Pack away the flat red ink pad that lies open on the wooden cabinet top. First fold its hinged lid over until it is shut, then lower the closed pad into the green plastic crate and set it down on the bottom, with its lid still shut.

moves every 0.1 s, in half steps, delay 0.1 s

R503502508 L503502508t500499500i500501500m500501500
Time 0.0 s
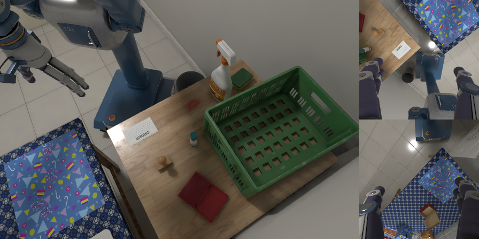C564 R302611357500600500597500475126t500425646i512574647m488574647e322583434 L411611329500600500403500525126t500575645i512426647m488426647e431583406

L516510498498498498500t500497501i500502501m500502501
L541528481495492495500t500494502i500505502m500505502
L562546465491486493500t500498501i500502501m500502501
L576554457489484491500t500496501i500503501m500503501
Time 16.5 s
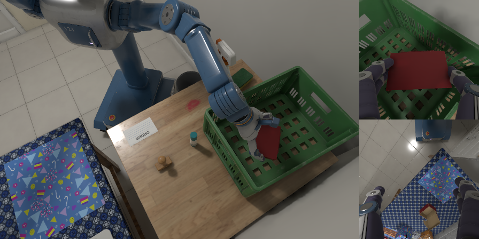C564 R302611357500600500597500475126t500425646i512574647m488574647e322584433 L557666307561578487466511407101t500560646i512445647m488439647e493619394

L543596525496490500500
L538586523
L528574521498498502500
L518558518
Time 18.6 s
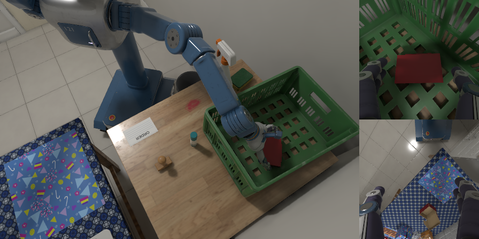C564 R302611357500600500597500475126t500425646i512574647m488574647e322584433 L565684309564576493474513404126t500574646i512428647m488426646e492627389

L463408520
L473408523500498500500
L493414529491504509500
L508426533486510514500
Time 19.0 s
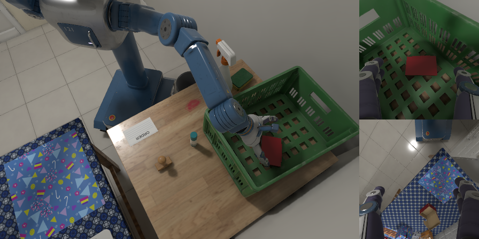C564 R302611357500600500597500475126t500425646i512574647m488574647e322584433 L559663310566575494475515404126t500575646i512426647m488426647e491618392

L506428531488508513500
L495426526493504507500
L488448517
L490478515498500500500
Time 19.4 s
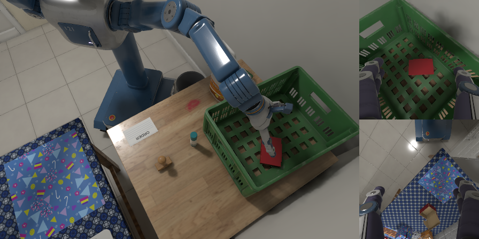C564 R303610357500600500597500475126t500425646i512574647m488574647e322584433 L560650312560579487470507405126t500575646i512426647m488426647e492613397

hold
L500504516
hold
hold
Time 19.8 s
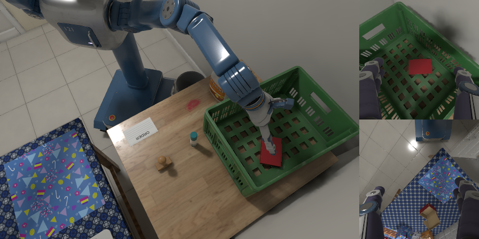C564 R303611357500600500597500475126t500425646i512574647m488574647e322584433 L560649312560579486470507405126t500575646i512426647m488426647e492613397

hold
hold
hold
hold
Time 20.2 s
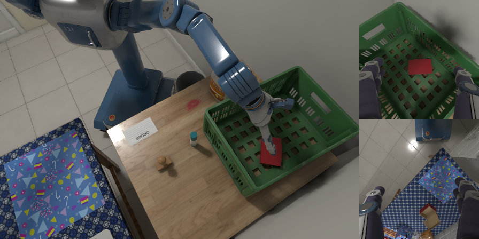C564 R302611357500600500597500475126t500425646i512574647m488574647e322584433 L559649312560579487470507405126t500575646i512426647m488426647e492613397

hold
hold
hold
hold
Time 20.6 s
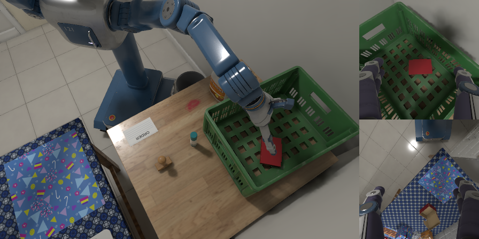C564 R302611357500600500597500475126t500425646i512574647m488574647e322584433 L559649312560579487470507405126t500575646i512426647m488426647e492613397

hold
hold
hold
hold
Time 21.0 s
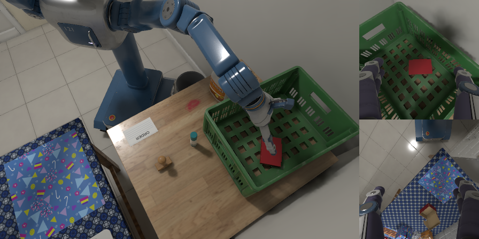C564 R302611357500600500597500475126t500425646i512574647m488574647e322584433 L559649312560579487470507405126t500575646i512426647m488426647e492613397

done
